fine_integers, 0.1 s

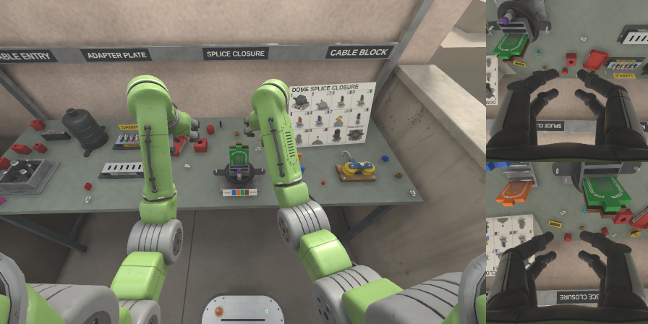R 657 -63 1083, 50 2 -86, -3 100 0, 39, tips 18 -28 146, 18 28 146, -18 27 146, -18 -27 146. L 584 189 1132, 50 0 -87, 0 100 0, 29, tips 18 23 147, 18 -22 146, -18 -22 146, -18 22 146. Base. Head 0 52. Camera 109 1 1598, 61 0 -79, 0 -100 0
65735,-6285,108315,-366,26154,138,3906,1833,-2752,14609,1842,2754,14609,-1842,2676,14637,-1842,-2652,14636,58373,18897,113214,-17,26201,33,2880,1842,2262,14675,1842,-2218,14641,-1842,-2179,14648,-1842,2168,14646,0,0,0,-5,9086

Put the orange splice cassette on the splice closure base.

66553,-11285,108341,-354,26154,103,3916,1833,-2751,14615,1842,2826,14601,-1842,2640,14619,-1842,-2698,14623,58376,18865,113219,-19,26202,45,2869,1842,2269,14673,1842,-2269,14708,-1842,-2210,14657,-1842,2199,14655,-3,1,0,2,9086
